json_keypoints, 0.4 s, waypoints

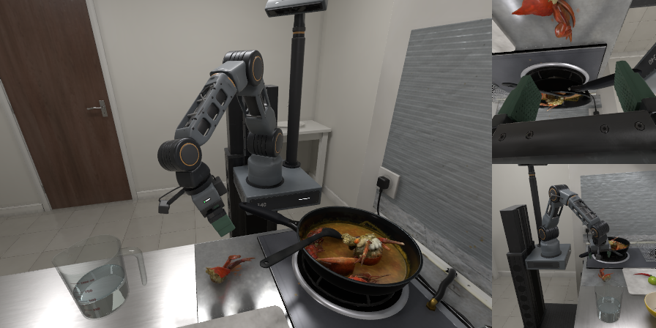R 412 -223 152, -1 41 -91, -99 -10 -3, 94. Camera 913 -265 503, -90 20 -39, 22 97 -2
{"arm": {"points": [413.3, -272.4, 261.7, 468.4, -217.4, 154.0, 355.1, -229.2, 150.4]}}

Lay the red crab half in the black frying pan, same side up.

{"arm": {"points": [458.1, -268.7, 237.7, 498.9, -201.7, 130.5, 389.2, -232.8, 129.9]}}
